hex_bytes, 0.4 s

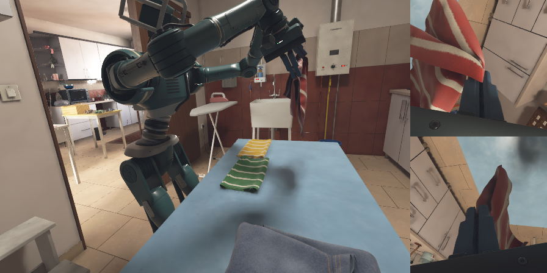R 271 -8 634, 49 86 14, -81 39 43, 3. L 377 -79 826, 56 79 -24, 75 -61 -25, 2. Base. Camera 1172, -2 25 97, 100 8 0

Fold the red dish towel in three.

8A973F7188FD94F7D2F337BB75989C87281B538FE9800800800
